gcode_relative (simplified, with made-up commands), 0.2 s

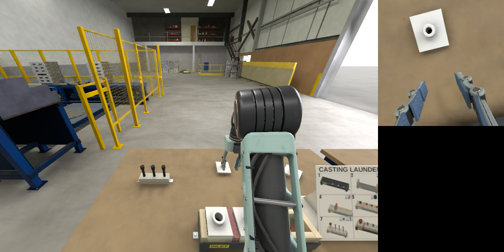R 524 -92 137, -1 0 -100, -3 -100 0, 58. Base. Camera 11 135 654, 89 0 -46, 0 -100 0

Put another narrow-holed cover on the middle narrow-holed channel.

G91 G1 X44.6 Y-0.4 Z-12.8
